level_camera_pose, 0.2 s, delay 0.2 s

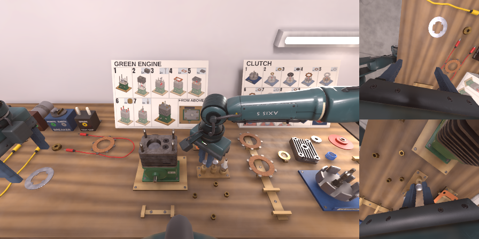R 84 437 311, 0 100 0, -74 0 68, 17. L -362 322 231, 0 100 0, 1 0 100, 84. Base. Head 0 40. Camera 507, 0 64 77, 100 0 0
R521609328500600500426500568017 L410581308500600500501500600084 B500500500 E500500

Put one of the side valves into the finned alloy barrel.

R521605328500600500426499568012 E499500
